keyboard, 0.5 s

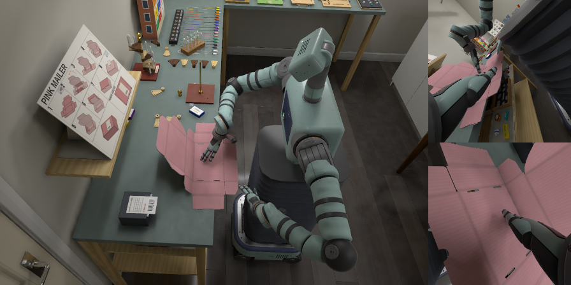R 54 1162 877, 38 91 15, -85 41 -32, 25, tips 47 87 62, 23 121 81, 4 129 86. L 180 1162 604, -7 98 16, 41 18 -89, 25, tips 47 -87 63, 22 -120 82, 4 -129 86. Base. Camera 2042, 2 78 63, 100 -2 0

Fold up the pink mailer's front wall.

R> f1 x15 middle 0 -2 0 L> d34 f51 w92 i4 q5 j3 x1
